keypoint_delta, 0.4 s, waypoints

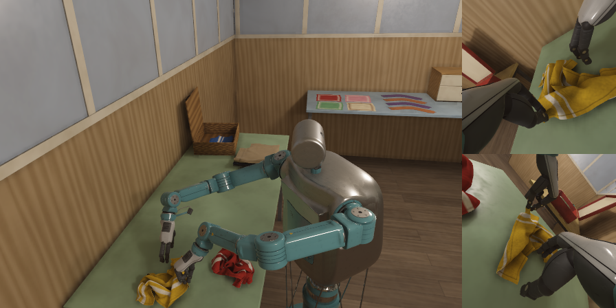R -293 980 1118, -7 100 1, -12 0 -99, 74, tips 15 4 125, 21 92 126, 4 93 125. L -200 974 953, 1 100 0, 89 -1 45, 0, tips 15 -39 125, 17 -53 126, 6 -45 63. Base. Camera 1040, -1 43 90, 100 3 0

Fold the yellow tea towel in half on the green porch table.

R500502500498500466510500534t500518500i500482500m500480500 L500500500504500502496500498t505462478i508539475m500500500 B500500500
